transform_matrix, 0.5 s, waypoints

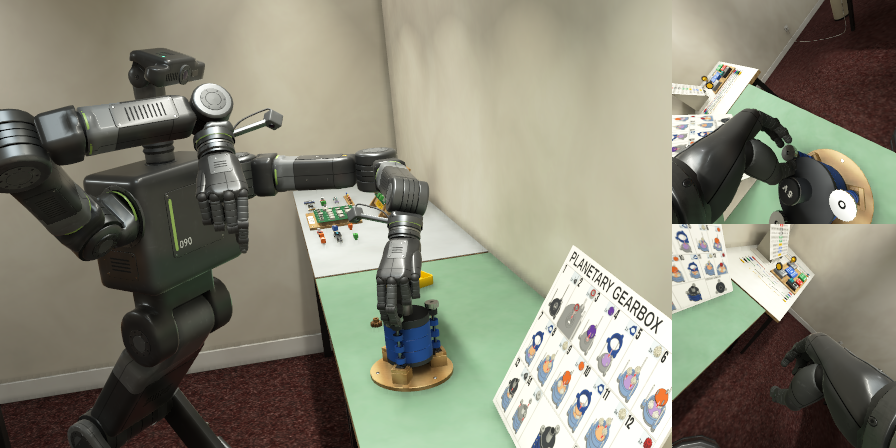R 415 -240 353, 0 0 -100, 70 -71 0, 21, tips 15 22 124, 15 72 126, 6 44 74, -10 40 66, -22 39 59. L 532 6 140, 0 0 -100, -22 98 0, 26, tips 15 -25 124, 24 -66 126, 7 -67 125, -10 -43 56, -22 -42 51. Base. Camera 1139 -1039 628, -55 80 -24, 84 53 -12
right matrix: 0.713 0.701 0.001 0.415 0.701 -0.713 0.000 -0.240 0.001 0.001 -1.000 0.353; gripper: 0.021; thumb: 0.015 0.022 0.124; index: 0.015 0.072 0.126; middle: 0.006 0.044 0.074; ring: -0.010 0.040 0.066; little: -0.022 0.039 0.059
left matrix: -0.975 -0.221 -0.001 0.532 -0.221 0.975 0.003 0.006 0.000 0.003 -1.000 0.140; gripper: 0.026; thumb: 0.015 -0.025 0.124; index: 0.024 -0.066 0.126; middle: 0.007 -0.067 0.125; ring: -0.010 -0.043 0.056; little: -0.022 -0.042 0.051
base: 0.000 0.000 0.000

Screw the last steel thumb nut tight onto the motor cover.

right matrix: 0.713 0.701 0.001 0.415 0.701 -0.713 0.000 -0.241 0.001 0.001 -1.000 0.352; thumb: 0.015 0.021 0.124; index: 0.015 0.071 0.126; little: -0.021 0.039 0.059
left matrix: -0.497 -0.868 -0.006 0.531 -0.868 0.497 -0.001 0.007 0.004 0.005 -1.000 0.138; gripper: 0.027; thumb: 0.015 -0.026 0.124; index: 0.024 -0.068 0.126; ring: -0.010 -0.041 0.061; little: -0.022 -0.040 0.055
